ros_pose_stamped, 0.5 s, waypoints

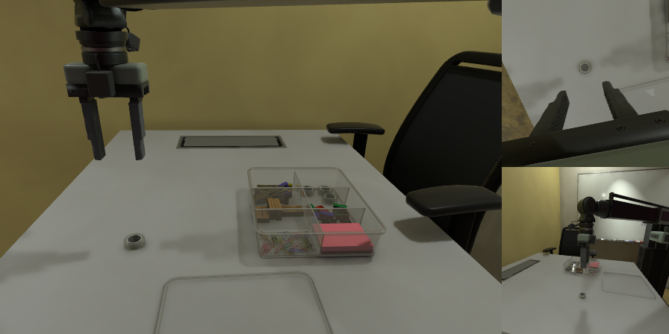R 614 -678 202, 0 1 -100, -100 3 0, 56. Camera 442 -151 404, -9 -91 -40, -100 9 3
pose: {position: {x: 0.6138, y: -0.6784, z: 0.2024}, orientation: {x: -0.697, y: 0.717, z: 0.004, w: 0.002}}
gripper: {position: 0.0559}

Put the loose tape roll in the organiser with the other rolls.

pose: {position: {x: 0.6139, y: -0.6784, z: 0.1443}, orientation: {x: -0.697, y: 0.717, z: 0.004, w: 0.002}}
